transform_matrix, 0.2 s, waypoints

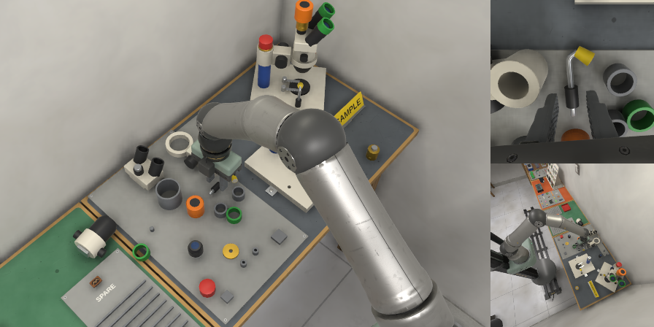R 617 -105 34, 0 3 -100, -100 -9 0, 30. Base. Camera 113 361 1118, 37 -42 -83, -74 -67 1
matrix: 0.087 -0.996 -0.003 0.617 -0.996 -0.087 0.029 -0.105 -0.030 0.000 -1.000 0.034; gripper: 0.030
base: 0.000 0.000 0.000

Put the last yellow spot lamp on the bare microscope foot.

matrix: 0.069 -0.998 -0.006 0.618 -0.997 -0.069 0.031 -0.105 -0.031 0.004 -1.000 0.016
